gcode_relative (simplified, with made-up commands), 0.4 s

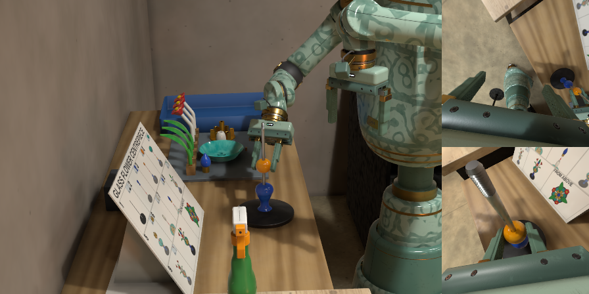R 467 -2 142, 47 54 -70, 76 -65 1, 39. L 409 345 361, -1 0 -100, 42 -91 0, 110. Base. Camera 1118 1500 847, -31 -88 -37, -94 35 -4

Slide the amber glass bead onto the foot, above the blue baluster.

T1 G91 G1 X0.4 Y0.0 Z-35.3 A0.0 B0.0 C0.0 S30.5
